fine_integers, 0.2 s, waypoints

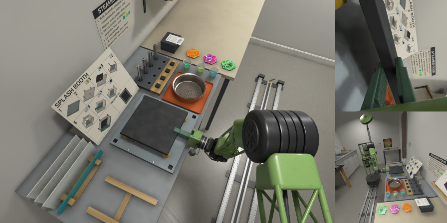R 993 94 91, 53 85 0, -1 0 100, 16. Base. Camera 573 188 938, 53 -8 -84, -12 -99 2
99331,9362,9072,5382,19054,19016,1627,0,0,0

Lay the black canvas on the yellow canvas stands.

99534,9220,8663,5395,18940,19070,13,37,-32,1
